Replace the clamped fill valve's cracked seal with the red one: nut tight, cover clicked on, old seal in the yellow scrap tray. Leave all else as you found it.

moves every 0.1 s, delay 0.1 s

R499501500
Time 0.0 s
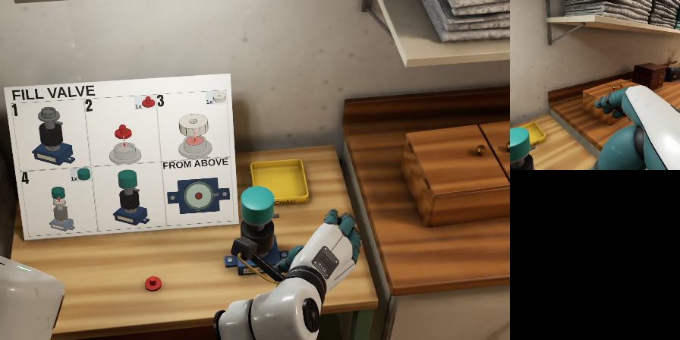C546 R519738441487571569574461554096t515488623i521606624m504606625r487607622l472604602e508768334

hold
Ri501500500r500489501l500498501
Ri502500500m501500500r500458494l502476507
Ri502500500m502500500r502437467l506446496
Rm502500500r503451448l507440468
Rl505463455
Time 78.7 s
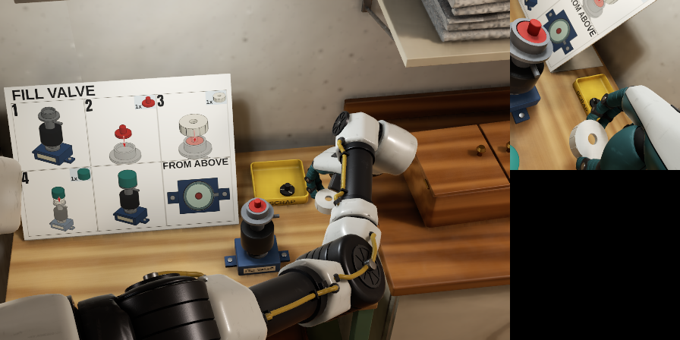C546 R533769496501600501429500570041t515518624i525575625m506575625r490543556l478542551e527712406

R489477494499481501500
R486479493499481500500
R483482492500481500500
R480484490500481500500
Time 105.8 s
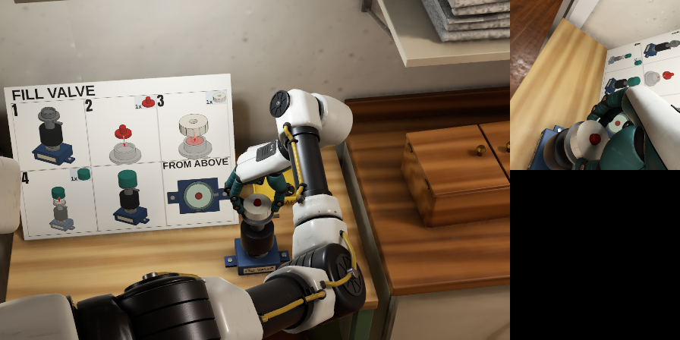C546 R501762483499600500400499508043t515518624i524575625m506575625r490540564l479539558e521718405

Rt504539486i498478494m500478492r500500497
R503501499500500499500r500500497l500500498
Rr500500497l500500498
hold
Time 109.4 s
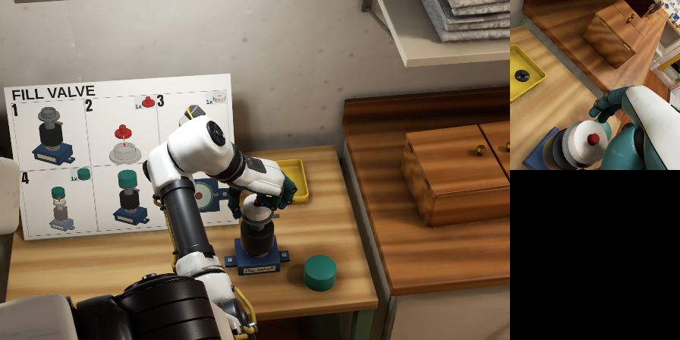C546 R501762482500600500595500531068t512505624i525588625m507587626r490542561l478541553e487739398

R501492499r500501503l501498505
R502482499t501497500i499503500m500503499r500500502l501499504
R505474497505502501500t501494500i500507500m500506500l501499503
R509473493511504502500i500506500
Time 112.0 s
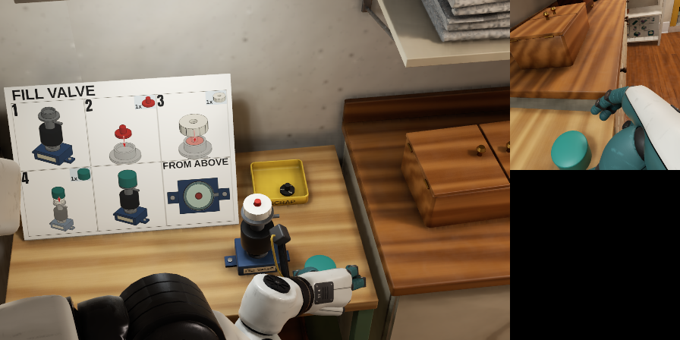C546 R530784461500570571600500500066t515508625i523588626m507589625r490540565l479539559e521740351

R500527521t500496500i500501500m499500500r500500501l500500501
R500523519t500495500m500501500
R501516514
R501508507
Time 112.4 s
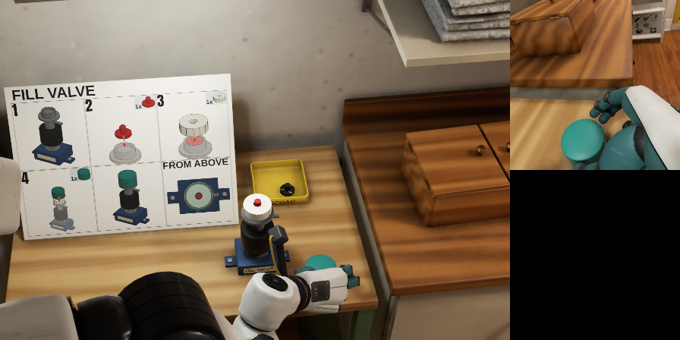C546 R530794470500570571600500500067t515507625i523588626m506588625r490540566l479539560e513744359

hold
hold
Rt500503499i500497499m500495500
hold
Rt500504500i500496500m500495500
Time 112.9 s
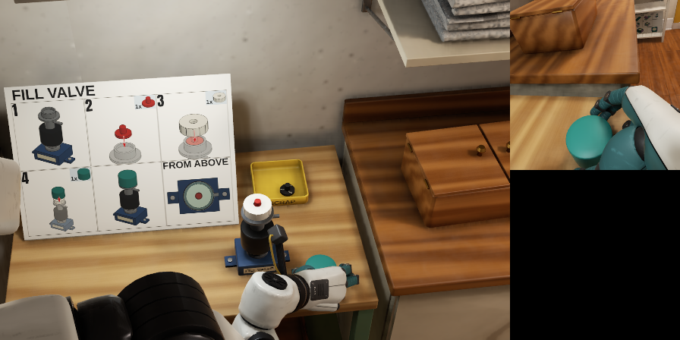C546 R530795471500570571600500500065t515507624i523587625m507586625r490540566l479539560e513744360

Rt500506500i500494500m500495500
Rm500495500
Rt500504500i500495500m500495500
Rt500504500i500498500m500498500
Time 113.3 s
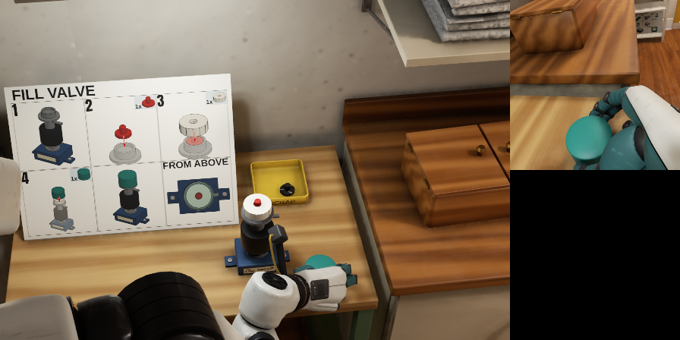C546 R530795471500570571600500500055t515511624i523581625m507581625r490540566l479539560e513744360

Rt501520497i500492499m500492498r500500498l500500498
Rt502535493i499485498m499485496r500500497l501500497
Rt503540489i499481497m499481495r500500497
Ri498481497r500500497l501501497
Rt503540488i498478496m500479494r500500497
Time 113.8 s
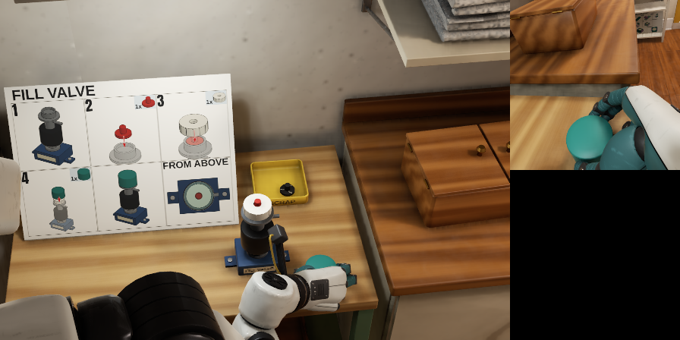C546 R530795471500570571600500500052t516514624i524580625m506581625r490540562l479540556e513744360

Rm500478494r500500497l500500498
Rr500500497l500500498
hold
Ri498479496m499479494r500501497l500501498
hold
R501501500
Rr500501499l500501498
R500501500
hold
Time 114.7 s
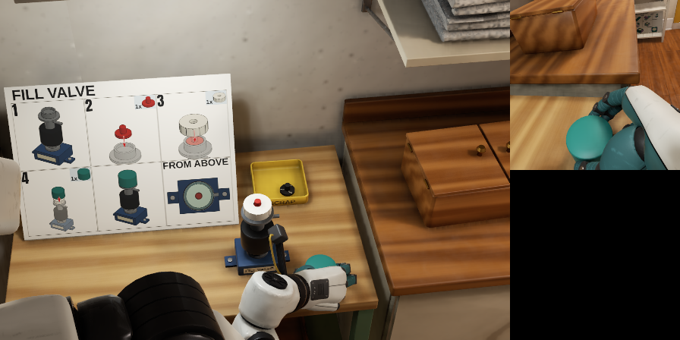C546 R530795471500570571600500500051t516514624i524580625m506580625r490541557l478541552e513744360

Rr499501499
hold
hold
R502497499
R501491499
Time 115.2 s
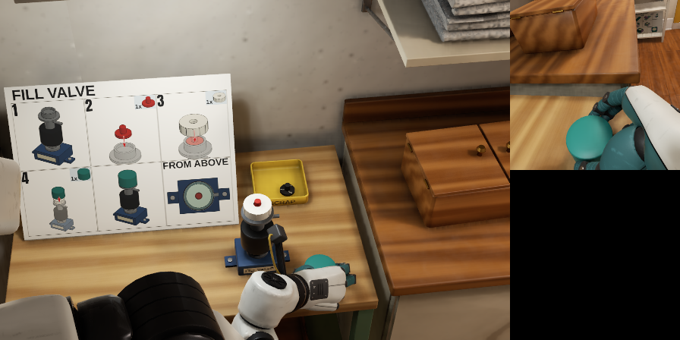C546 R529795471500570571600500500051t516514624i524580625m506580625r490542556l478541551e513744360

R502477500500498500500
R502463500500495500500
R503452500500493500500
R503448499500492500500
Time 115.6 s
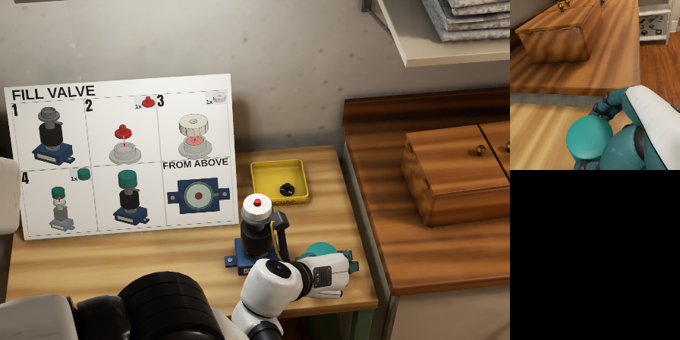C546 R530781471496570571600500505051t516514624i524580625m506580625r490542556l478541551e522739357

R500447500500491500500
R496448501500490500500
R485453502500490500500
R474459502500490500500
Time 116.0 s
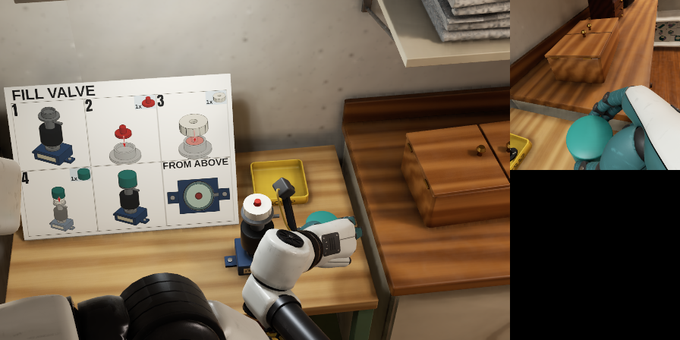C546 R527760471487571570598500519051t516514624i524580625m506580625r490542556l478541551e540723359

R462470503500490500500
R456481504500491500500
R458490504500493501500
R466494504501494501500
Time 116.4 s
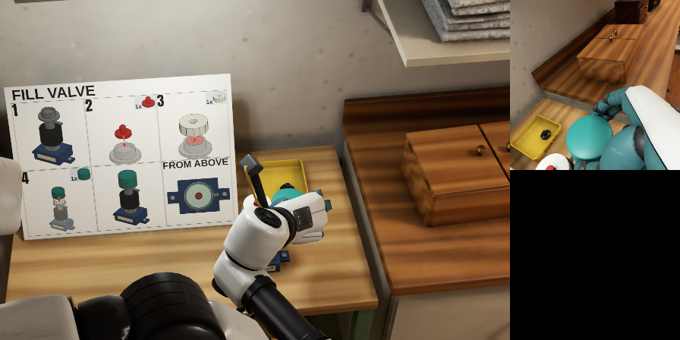C546 R509751473478571567595500530051t516514624i524580625m506580625r490542556l478541551e530733361

R480497502501496500500
hold
hold
hold
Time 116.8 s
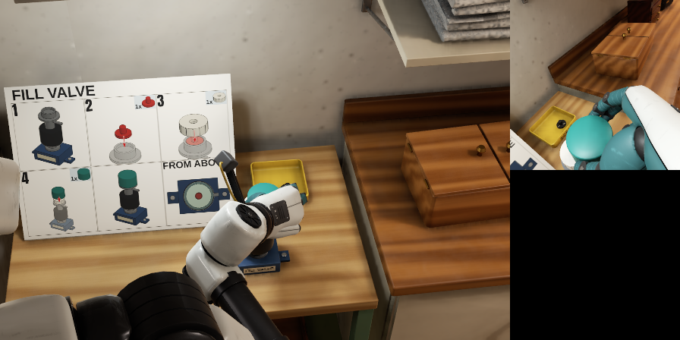C546 R504750474476570567594499534051t516514624i524580625m506580625r490542556l478541551e523738361

hold
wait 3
R499502506
R496503514
R494504519
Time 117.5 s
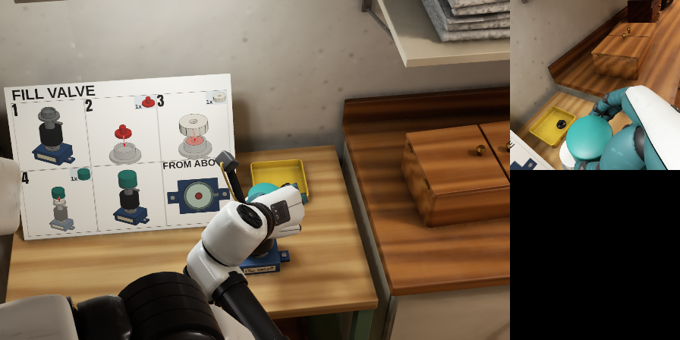C546 R503750475476570567594500534051t516514624i524580625m506580625r490542556l478541551e519740363

R494505518
R497508511
R499510504
R501511500
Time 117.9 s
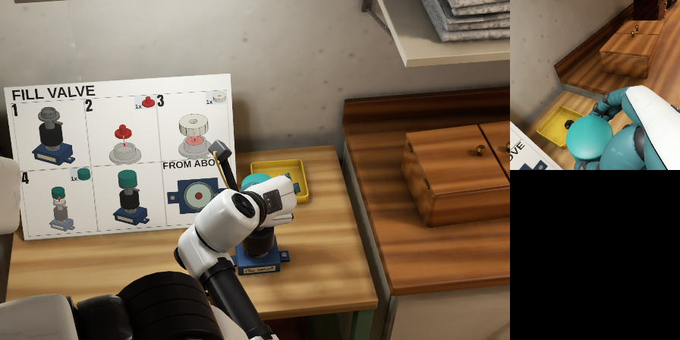C546 R501753482476570567594500534051t516514624i524580625m506580625r490542556l478541551e513743367

R502512499
R502512499
R502511499
R501507499
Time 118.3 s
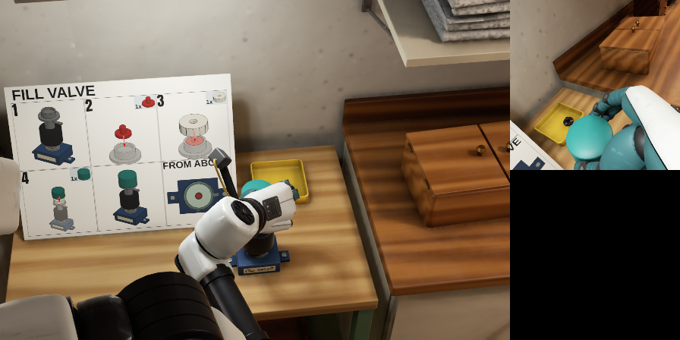C546 R501757482476570567594500534051t516514624i524580625m506580625r490542556l478541551e511744366

hold
hold
hold
R502504499
R502508499
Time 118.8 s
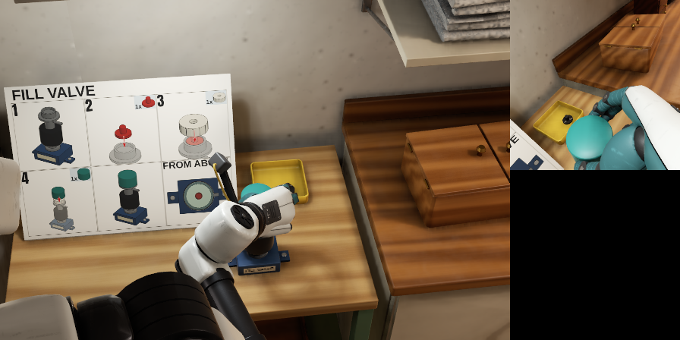C546 R501758482476570567594500534051t516514624i524580625m506580625r490542556l478541551e511744365

R502511499
R502510500
R502512499
R502515499
